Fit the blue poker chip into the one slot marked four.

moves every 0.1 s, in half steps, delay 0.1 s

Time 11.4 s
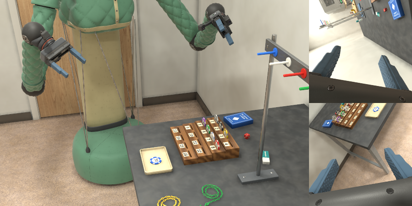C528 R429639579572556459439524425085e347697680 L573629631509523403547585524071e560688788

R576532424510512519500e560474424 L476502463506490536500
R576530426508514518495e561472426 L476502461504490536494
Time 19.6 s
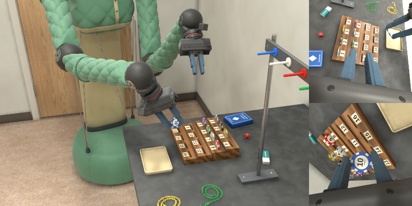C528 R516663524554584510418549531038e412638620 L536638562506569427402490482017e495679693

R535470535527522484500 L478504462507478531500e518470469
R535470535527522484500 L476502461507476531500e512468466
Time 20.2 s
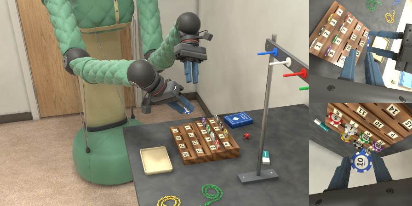C528 R526657533570570517437549561038e417645626 L530642548500574433417462458017e496671684

R506488508 L489550444502492511500e530480485
R501496504502502499500 L497552452e531484489
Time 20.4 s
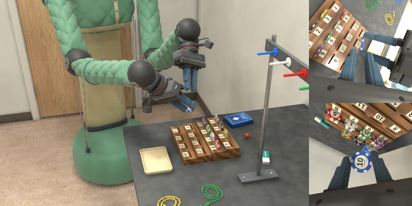C528 R527656534571568516439549563038e418646627 L528646543499575434420460455017e497670683

L502538466
L501524478
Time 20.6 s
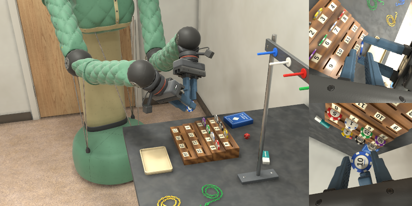C528 R527656534571568517439548563038e418646627 L528652537499575434421459455017e500669682

L500510490
L500502500
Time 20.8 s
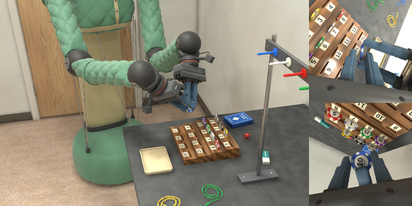C528 R527656534571568517439548563038e418646627 L528654536499575434421459455017e500668682

hold
hold
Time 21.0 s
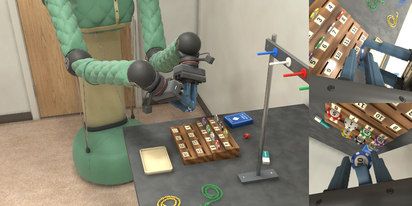C528 R527656534571568517439548563038e418646627 L528654536499575434421459455017e500668682

hold
hold
hold
L501496502
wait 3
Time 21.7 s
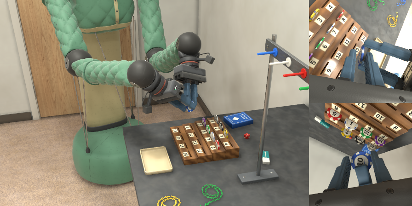C528 R527656534571568517439548563038e418646627 L528654536499575434421459455017e500668682

L500496502500500500483
hold
hold
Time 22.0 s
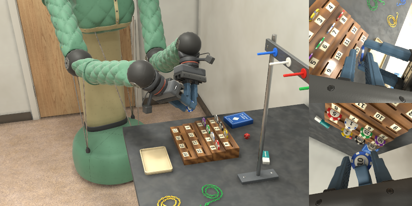C528 R527656534571568517439548563038e418646627 L528654536499575434421459455003e500668682

hold
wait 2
R500494502500500500522
